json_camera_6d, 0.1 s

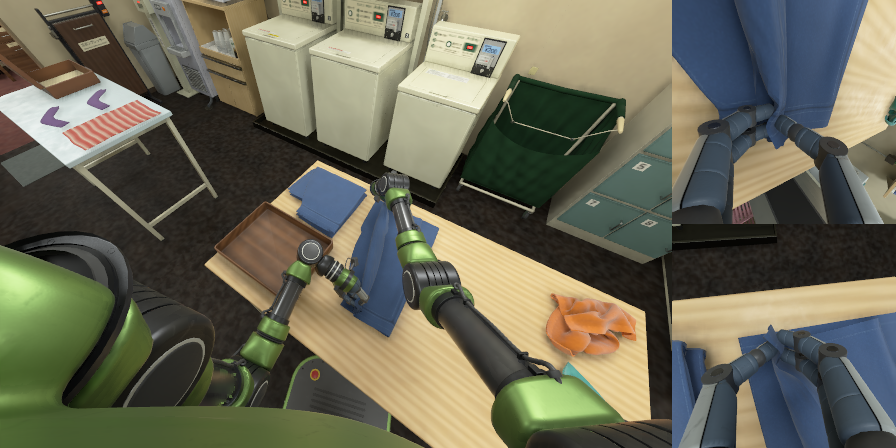R 215 -94 987, 38 26 89, 78 42 -46, 0, tips 0 -14 143, 12 0 145, -12 1 145. L 79 248 757, 46 71 53, 73 3 -68, 0, tips 0 -2 143, 12 -19 146, -12 -19 145. Base. Head 14 54. Camera 1604, -1 -58 -82
{"right": {"position": [0.215, -0.094, 0.987], "rotation": [0.498, -0.866, 0.041, 0.778, 0.425, -0.463], "gripper": 0.000, "thumb": [0.000, -0.014, 0.143], "index": [0.012, 0.000, 0.145], "middle": [-0.012, 0.001, 0.145]}, "left": {"position": [0.079, 0.248, 0.757], "rotation": [0.500, -0.702, 0.508, 0.732, 0.029, -0.681], "gripper": 0.000, "thumb": [0.000, -0.002, 0.143], "index": [0.012, -0.019, 0.146], "middle": [-0.012, -0.019, 0.145]}, "base": [0.000, 0.000, 0.000], "head": [0.249, 0.950]}

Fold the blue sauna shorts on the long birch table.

{"right": {"position": [0.224, -0.097, 0.974], "rotation": [0.501, -0.865, 0.043, 0.778, 0.428, -0.461], "gripper": 0.000, "thumb": [0.000, 0.005, 0.135], "index": [0.012, -0.013, 0.138], "middle": [-0.012, -0.014, 0.137]}, "left": {"position": [0.084, 0.248, 0.750], "rotation": [0.500, -0.705, 0.503, 0.733, 0.035, -0.680], "gripper": 0.000, "thumb": [0.000, -0.017, 0.133], "index": [0.012, -0.002, 0.141], "middle": [-0.012, -0.006, 0.141]}, "base": [0.000, 0.000, 0.000], "head": [0.251, 0.950]}
